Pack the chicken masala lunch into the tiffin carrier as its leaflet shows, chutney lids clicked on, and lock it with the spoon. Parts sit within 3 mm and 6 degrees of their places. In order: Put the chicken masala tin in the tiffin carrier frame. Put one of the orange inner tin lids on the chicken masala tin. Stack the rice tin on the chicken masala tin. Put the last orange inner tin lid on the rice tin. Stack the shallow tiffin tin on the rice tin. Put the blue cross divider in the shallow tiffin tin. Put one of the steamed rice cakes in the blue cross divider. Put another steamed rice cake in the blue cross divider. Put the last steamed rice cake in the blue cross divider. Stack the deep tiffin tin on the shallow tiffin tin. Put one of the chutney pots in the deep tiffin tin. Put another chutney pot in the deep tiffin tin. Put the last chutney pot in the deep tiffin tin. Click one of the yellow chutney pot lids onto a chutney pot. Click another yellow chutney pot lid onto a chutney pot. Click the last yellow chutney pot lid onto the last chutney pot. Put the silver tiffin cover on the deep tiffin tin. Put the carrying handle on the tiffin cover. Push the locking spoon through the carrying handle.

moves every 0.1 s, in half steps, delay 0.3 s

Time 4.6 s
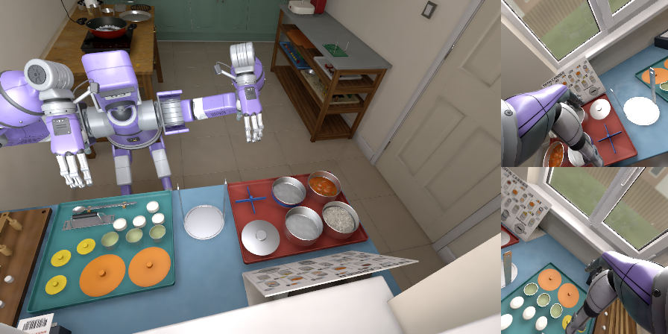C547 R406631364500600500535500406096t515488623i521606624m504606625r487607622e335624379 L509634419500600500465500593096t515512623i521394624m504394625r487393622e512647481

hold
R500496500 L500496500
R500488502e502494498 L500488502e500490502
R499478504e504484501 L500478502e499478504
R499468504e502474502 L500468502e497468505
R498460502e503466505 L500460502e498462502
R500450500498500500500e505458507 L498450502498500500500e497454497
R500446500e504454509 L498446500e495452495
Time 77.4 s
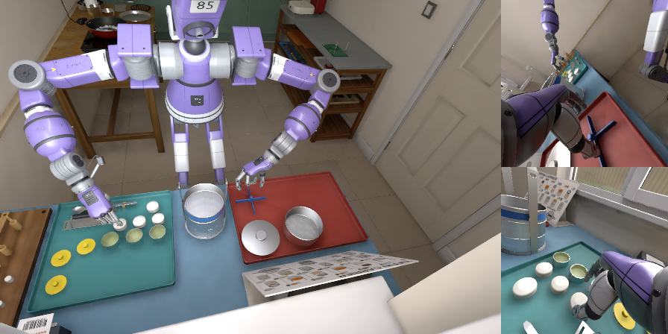C547 R405701369527596509554493416033t515514624i515580625m506543575r490540566e343616435 L520700412498596473597508523072t515496625i524410626m506409626r490460566e585621480

L500504500t500491500i500512500m500512500
L500504500t500491500i500512500m500511500
L500504500t500490500i500507500m500506500
L500506500t500496500i500504500m500504500
L500524502t500496500e498504489
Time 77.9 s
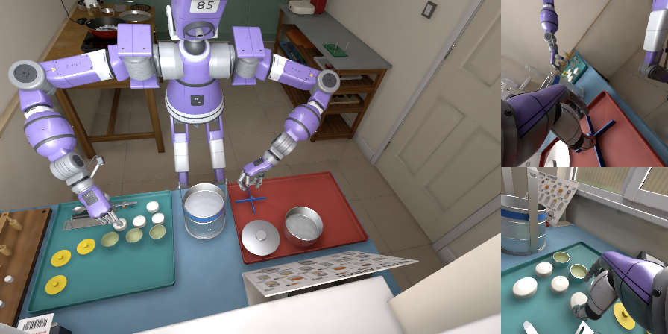C547 R405701369527596509554493416033t515514624i515580625m506543575r490540566e343616435 L520701412498596473597508523041t515482625i524425626m506426626r490460566e585622479

L497542503t500497499i500505499m500504499e496512483
L498550502t500498500i500504500m500503500e494518480
L500546502t500495500i500506500m500505500
L500528500i500505500m500505500
L500512500t500495500i500506500m500505500
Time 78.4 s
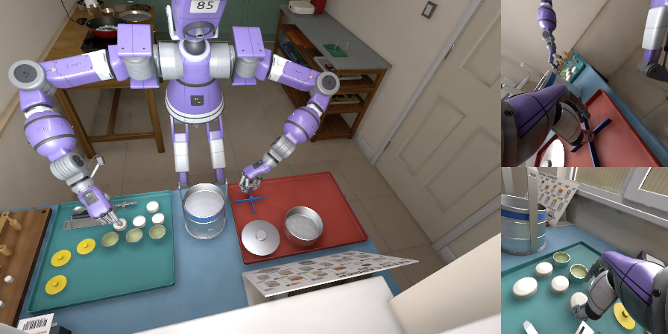C547 R405701369527596509554493416033t515514624i515580625m506543575r490540566e343616435 L520705412498596473597508523022t515472625i524435626m506435626r490460566e585623477

Lt500495500i500506500m500505500
Lt500495500i500506500m500505500
Lt500495500i500505500m500505500
Lt500495500m500505500
Lt500496499i499503499m500501499
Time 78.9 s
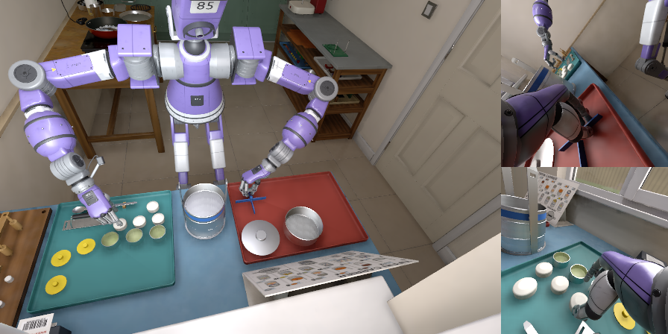C547 R405701369527596509554493416033t515514624i515580625m506543575r490540566e343616435 L520713412498596473597508523008t515466625i524444626m506443626r490460566e584626475

Lt500492497i499505498m500502498r500500498
Lt501488495i498507497m500504497r500500497
Lm500505497r500500497
Lt501488496i498507498m500506497r500500497
Lr500500497
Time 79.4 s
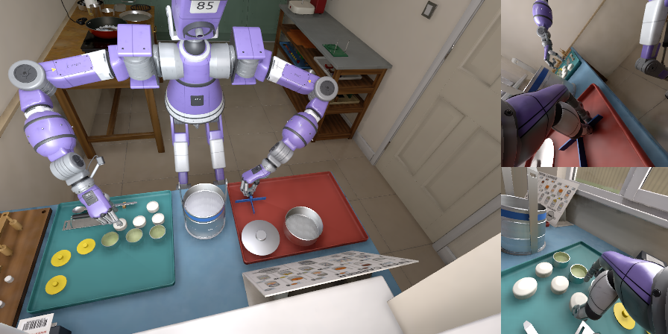C547 R405701369527596509554493416033t515514624i515580625m506543575r490540566e343617435 L520713412498596473597508523000t515463625i524448626m506447626r490460566e584626475

Lr500500497
L500496500r500500497
L498474500
L497446497t502487496r500499497
L486418491
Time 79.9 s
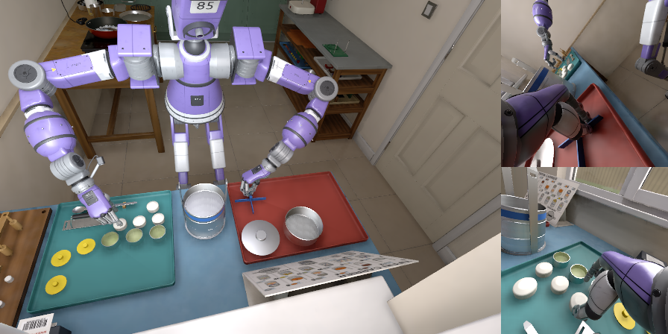C547 R405701369527596509554493416033t515514624i515580625m506543575r490540566e343617435 L520713412498596473597508523000t515462624i524449626m507447625r490460560e584626475

L475400484
L466390478r500499499
L461390473e502470482
L459390472500502502500e498470471
L460390470e496472464
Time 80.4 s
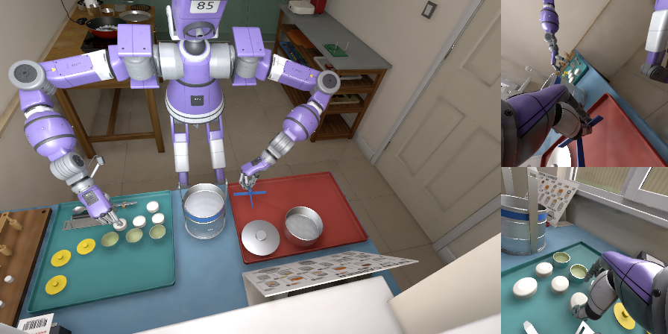C547 R405701369527596509554493416033t515514624i515580625m506543575r490540566e343617435 L517698411498596473597508523000t515462625i524450626m507447625r490459557e585621478

L457392472e493470457
L452392468500502500500
L442402468
L432412466
L422422464500502500500
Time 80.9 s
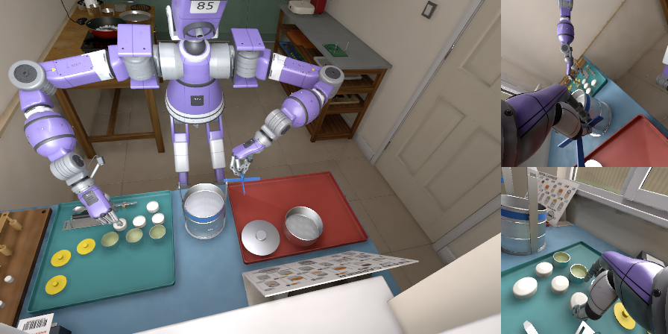C547 R405701369527596509554493416033t515514624i515580625m506543575r490540566e343617435 L509672405497596473597509522000t515462625i524450626m507447625r490458556e585614471

L416432462e455462408
L420458463e452470415
L434488466500502502500e456486432
L451524472
L465550475
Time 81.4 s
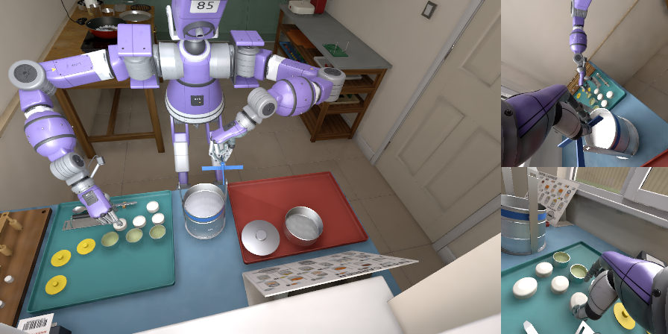C547 R405701369526596509554493416033t515514624i515580625m506543575r490540566e343616435 L492649396497596473597508521000t515462625i524450626m507447625r490458556e577605450

L478572481
L489578483t503487496i499505498r500499500
L496582489498502500500
L502582492e495540497
L501570496e495530497
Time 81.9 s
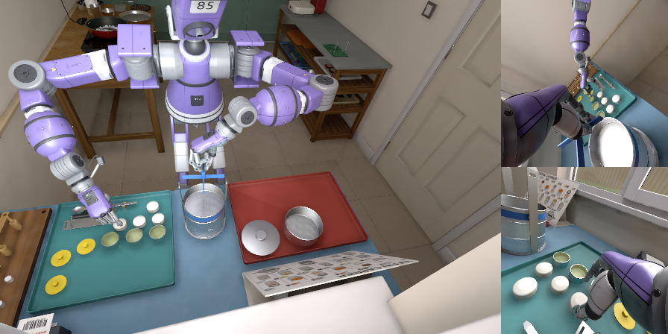C547 R405701369526596509554493416033t515514624i515580625m506543575r490540566e343616435 L477654388497596474598509520000t515462625i524450626m507447625r490458556e569607437

L500554498
L500538500
L502522500
L502510498
L500504500
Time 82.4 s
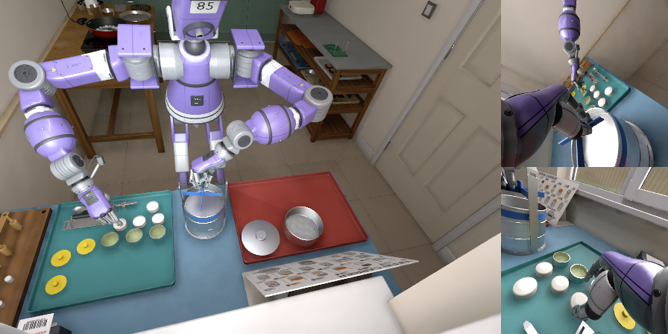C547 R405701369526596509554493416033t515514624i515580625m506543575r490540566e343617435 L477673386497596473598509519000t515462625i524451625m507447625r490457556e567617436

L500500500
hold
hold
Lt504486495i499503499
hold
hold
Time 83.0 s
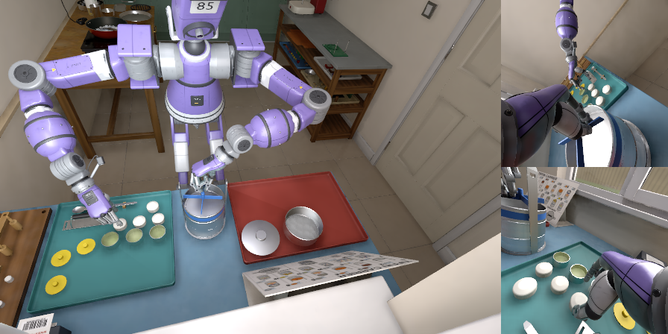C547 R405701369527596509554493416033t515514624i515580625m506543575r490540566e343617435 L477676386497596473598509519000t515462625i524451625m507447625r490457556e567619436

R502522500500502500500 L498502500502494500500
R502544500502504500500t500503500i500497500 L498502500502490498500
R502554500502504500500t500505500i500495500 L498504500502486498500
R498546500t500505500i500495500 L498504502502484498500
R500530500t500504500i500495500 L498508502502486500500
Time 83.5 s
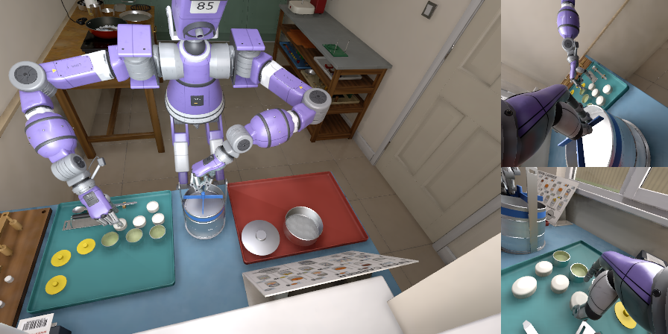C547 R405704370527596509553493416033t515514624i515580625m506543575r490540566e343617435 L477676386497596474597509522000t516462625i524450626m507447625r490457556e567619436

Rt500503500i500495500 L498510502502488500500
Rt500503500i500495500 L500526500
Rt500499500i500499500 L500538500
Rt500503500i500495499m500500499r500500499 L500544500
Rt501507499i501492498m500500497r500500497 L498536500t503490497i499503499m499504499
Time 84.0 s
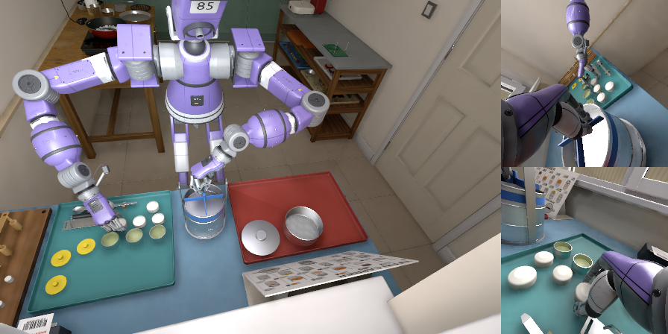C547 R406712369527596509552494415025t515519624i515574625m506543575r490540566e345621431 L477678386501597475594508532000t516462625i524450626m507447625r490457556e566621436

Ri501493499 L500524502t501496499i500501500m500501500e496508499
Rt501508499i501493499m500500497r500500497 L500510500t500501500i500499500m500499500
Rt500508499m500500497r500500497 L500502500t500501500i500499500
Rt500508499i500492499m500500497 Lt500502500i500498500m500498499
Rt500508499m500500497r500500497 Lt500502499i500498500m500497499
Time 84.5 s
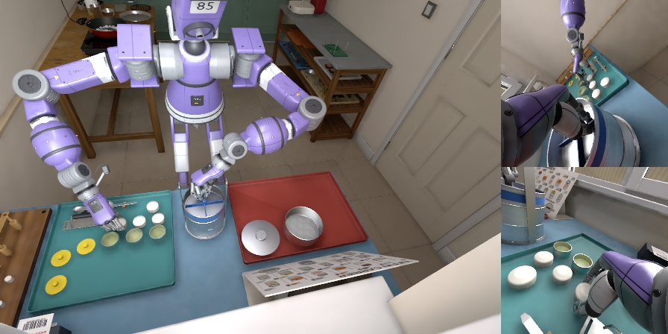C547 R405712369527596509552494415023t515520624i515571625m506543572r490540564e345621431 L476687386501597476594507533000t516462625i524449626m507447626r490457556e565626436

Rt500509499i501492499m500500497 Lt500505500i500492501m500494500r500501501
Rm500500497r500501497 Lt500505500i500488500m500494501r500501505
Lt500502500i500488499r500501505
Ri501491498m500500497r500501498 Li499491498r500501505
R500496500 L500496500i499499500r500501505
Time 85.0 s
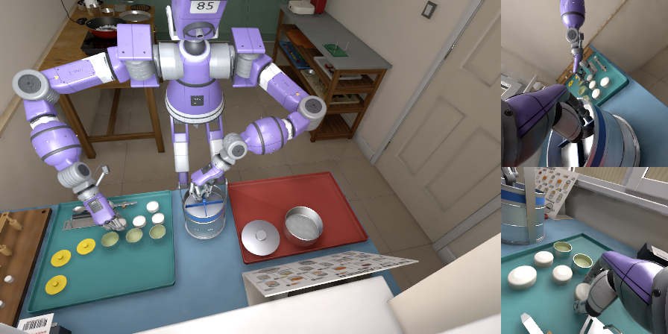C547 R405712369527596509552494415021t515521624i515570626m506543567r490541559e345621431 L476687386501597475594508533009t515467625i524444626m507442625r490458557e565626436

R502478500e495482505 L500476500i500503501r500501504
R506454501500498500500i501492498m500501499r500501499e491474510 L502454500t500504500i500500501m500496500r500501503
R524432510500494498500e488470516 L509448506500500498500
R543422520500490498500 L521456515502502498500
R561418528500486500500 L546468531507506497500
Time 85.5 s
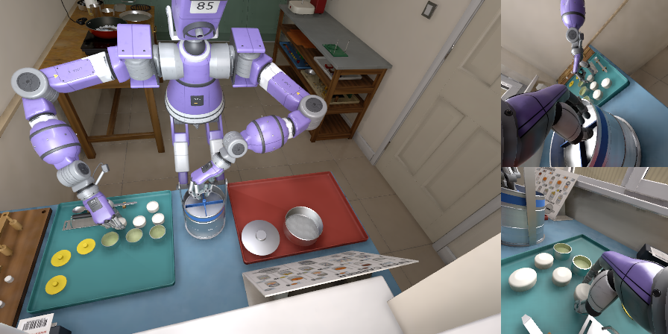C547 R405710369526596509552494415020t515522624i515569625m506543564r490542557e345620431 L476685386501597476594507533015t515468624i523436626m507439626r490459564e565625436

R571420533500484500500 L572480545509508496500
R576420536500482500500 L595494551510510494500
R576422536500482500500 L607504543512512494500
R578422536500482500500 L612512523514514493500
R580424537500484500500 L615520502514514491500
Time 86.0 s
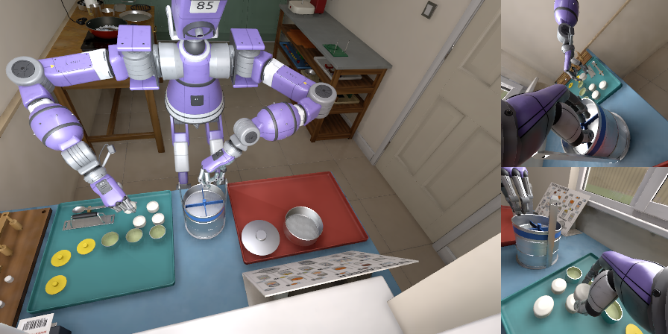C547 R419689376526596512561493421020t515522624i516569625m506544563r490543556e343614435 L488675394503598479595504530022t515472624i523434626m507435626r490460566e572617443

R580426535500484500500 L616524477512514491500e512494527
R583430531502484498500 L609526461512512492500
R588436528502484498500e534484440 L604524448512512492500
R595444526500484500500e548480427 L600526441512512491500
R600460521500486500500t501508498i500494499m500501500e562482418 L599524434510512490500
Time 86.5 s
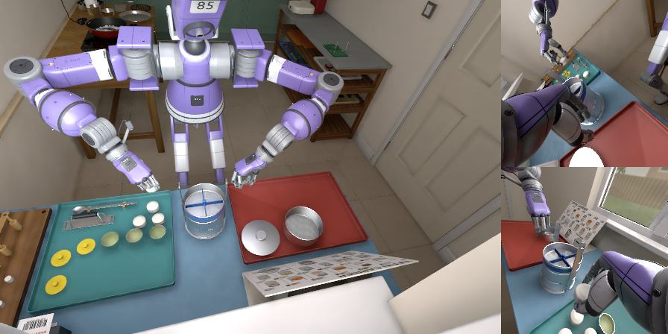C547 R439670385523596515572493431020t515522624i516569625m506544563r490543556e345612431 L516679395507599489598495518022t515472624i523434626m507435626r490460566e581614459

R605482516500488498500e575494415 L597528436509510490500
R603506505500490498500e582504418 L591528441509510490500
R603528497500490498500e592514422 L584532445509510490500
R592548492 L558534462506508493500
R578556491498496498500 L534530477503504495500
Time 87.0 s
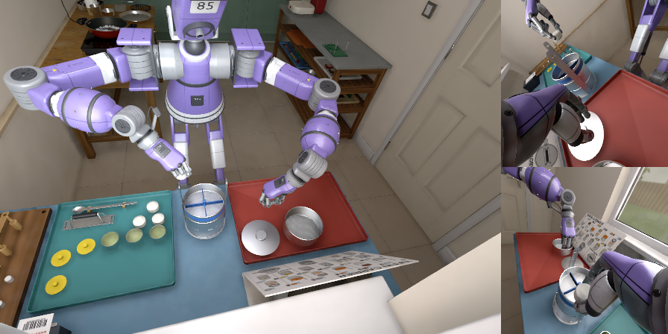C547 R461660390522596518579493439020t515522624i515569625m506545563r490543556e358608412 L539685382512599497599488508022t515472624i523434626m507435626r490460566e577616450

R555554494 L516522491501502494500
R532544493498498500500
R513530495
R505520497
R500512500
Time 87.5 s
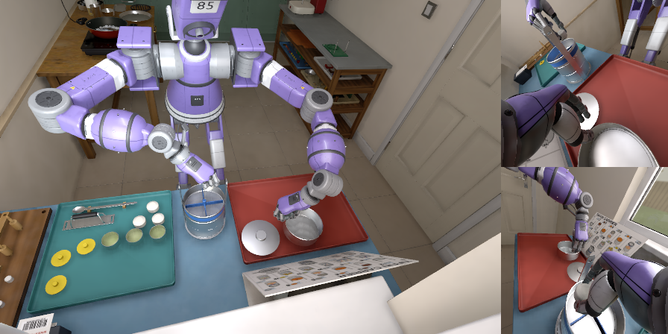C547 R483670389521596519583493444020t515523624i515569625m506545563r490543556e378615397 L553692373516599501599484502022t515472624i523434626m507435626r490460566e569621440

hold
hold
hold
Lt500501500i500498500m500499500
Lt499509502i500488502m499493501r500501505
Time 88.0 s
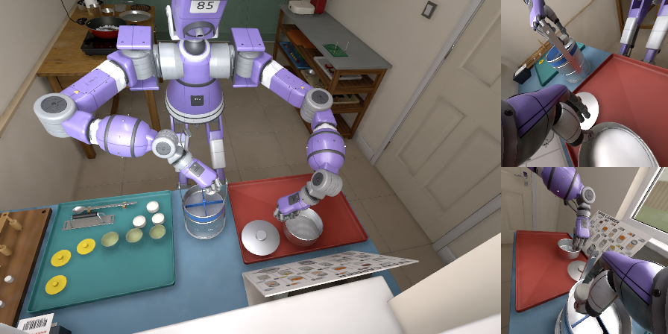C547 R485675388521596519583493444020t515523624i515569625m506545563r490543556e380618396 L553692373518598501598482502022t515472624i523434626m507435626r490460566e569620440

Lt499523502i499475502m499480502r499498526
Lt500532500i498467499m498473502r497471551
Lt501531497i498476497m498472500r497443549
Li498485496m498478498r499443527
Lm499486497r500466506
Lr500484498
Li500499500m500498499r500490498
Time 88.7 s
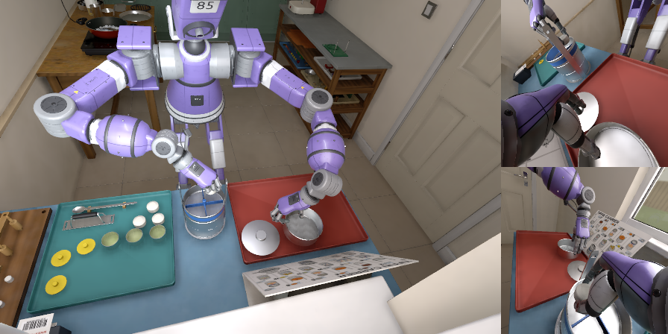C547 R485675388521596519583493444020t515523624i515569625m506545563r490543556e380618396 L553692373518598500598482502084t515503625i522401626m505407628r488434618e569620440

hold
hold
hold
R502512498
R502524498502500500500
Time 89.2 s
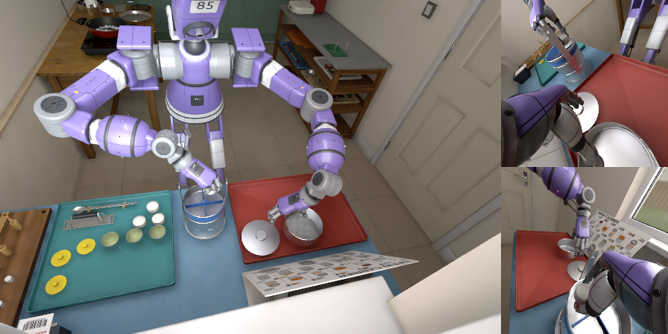C547 R485675388521596519583493444020t515523624i515569625m506545563r490543556e380618396 L553692373518598500598482502096t515512623i521394624m504394625r488394622e569620440

R502536498
R500540498
R500538500e506514499
R500530500t499505499i501494499e506510499
R500518500t500502500i501498500e504508501
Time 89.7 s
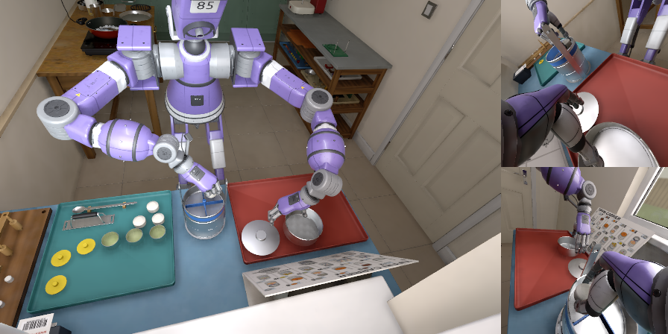C547 R485679388521596520583494444020t515523624i515569625m506545563r490543556e381620396 L553692373518598500598482502096t515512623i521394624m504394625r488393621e569620440

R500510500t500499500i500501500
Ri500501500
Rt500498500i499502500
Rt500498500i500502500
Rt500497500i500503500
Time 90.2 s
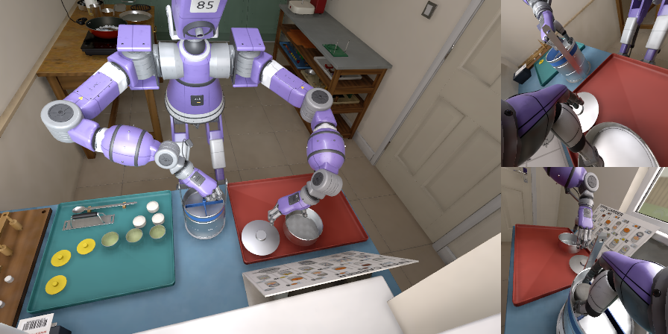C547 R485686388521596520583493444022t515521624i515571625m506545563r490543556e382623397 L553692373518598500598482502096t515512623i521394624m504394625r488393621e569620440

hold
R500496500i500503500m500500501r500500501 Lt500492501i500502501m500503500r500503500
R500474500m500499505r500499505 L500502500t500487501i500508501m500509500r500509500
R498452500500498502500t500498500i500503500m500500506 Lt499484501i500511501m500513500r500512500
R491446502495496503500t500496500i500505500m500500506r500499505 L500504500t499487500i500513500m500512500r500512500
R478456505490492506500m500500505r500499505 L500504500t500487500i500511500m500512500r500512500
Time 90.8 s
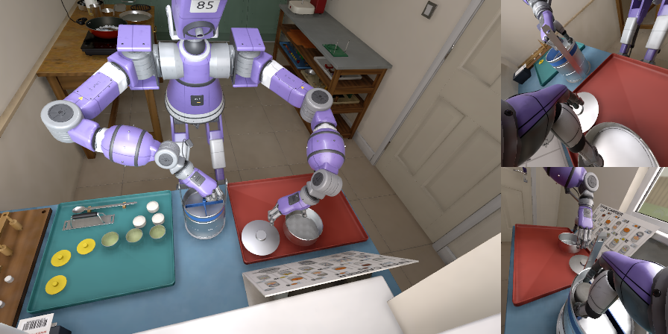C547 R485686388521596520583493444027t515518624i515575625m506545564r490543557e382623397 L553692373518598500598482502096t516508624i521396625m504395625r488395622e569620440

R457470511484484509500m500499505r500499505 L500504500t500486500i500512500m500512500r500512500
R433480515479480512500 L500504500t500486500i500512500m500512500r500512500
R413492523475476513500 Lt500488500i500511500m500512500r500512500
R404498525475476513500e427476551 L498504500t500491500i500512500m500512500r500512500
R400512516473476512500e418480561 Lt500492500i500512500m500512500r500512500
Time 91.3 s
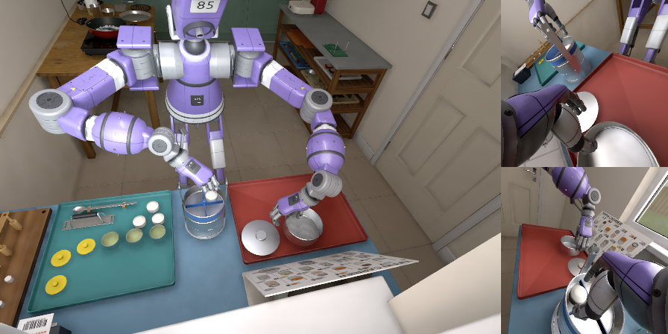C547 R478675389515598512587493452033t515514624i515580625m506544573r490541565e377616398 L553693373518598500598482502054t515485624i521416626m504416625r488415622e569621439

R401526502473476510500 L500504500t500501500i500501500m500501500r500506500
R401542485473476508500 Lt501495499i500503499m500501500r500506500
R403554476476478507500 L500504500t500498500i500504500m500504500
R407564477474478506500 L500504500t500498500i500504500m500502500
R414566482470476505500 L500504500t500495499i500505499m500503499
